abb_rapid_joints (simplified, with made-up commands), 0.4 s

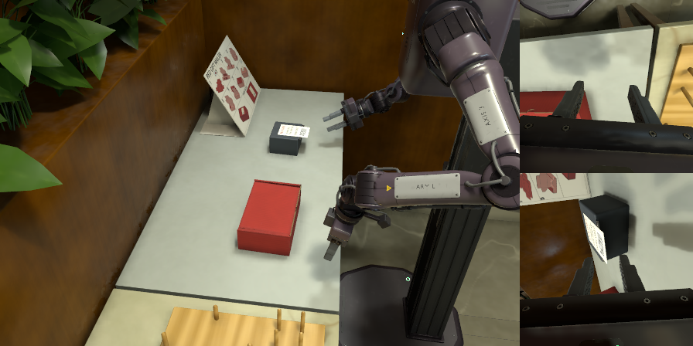R joints -39 45 -19 75 23 33 -39, 294 -413 103, 89 22 -40, -41 3 -91, 35. L joints -39 54 -11 118 -33 -43 67, 251 268 144, 22 -7 -97, 18 98 -3, 60. Torso joints 900. Base. Camera 279 1135 1027, 14 -79 -60, -99 -17 -2
T_ROB_R: MoveAbsJ [-39.4,45.0,-19.0,75.4,23.2,32.8,-38.9], v10, fine, tool0;
T_ROB_R: g_MoveTo 34.6;
T_ROB_L: MoveAbsJ [-38.7,54.0,-10.5,117.9,-33.0,-42.7,67.0], v10, fine, tool0;
T_ROB_L: g_MoveTo 59.8;
Set_torso [900.3];
Set_base [0.0,0.0,0.0];

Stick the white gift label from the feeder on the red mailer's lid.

T_ROB_R: MoveAbsJ [-39.4,44.9,-18.9,75.2,23.3,33.1,-38.8], v50, fine, tool0;
T_ROB_L: MoveAbsJ [-39.1,54.1,-10.5,118.3,-32.6,-42.9,66.9], v50, fine, tool0;
Set_base [3.0,2.5,0.1];
